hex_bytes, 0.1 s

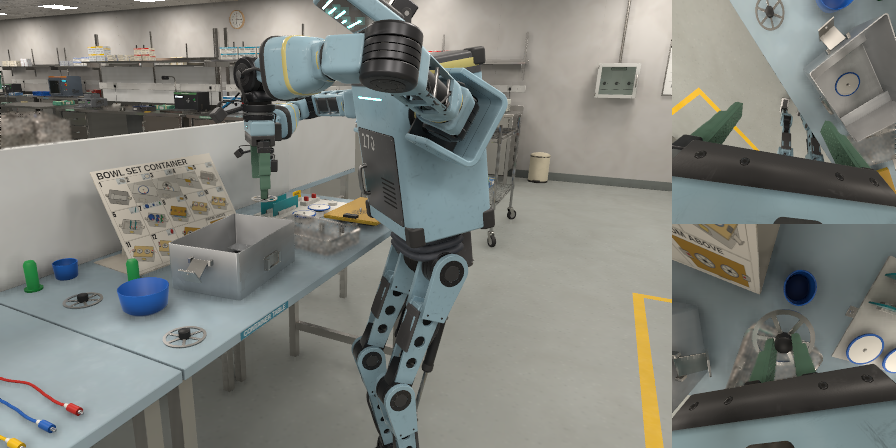R -234 374 1611, -1 100 1, -3 -1 100, 23. L -158 205 1038, 0 100 0, -29 0 96, 110. Base. Camera 510, 0 28 96, 100 -1 0

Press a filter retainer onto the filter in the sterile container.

79C6EF7C87FB7F9793FFF800800800800800800000800800800
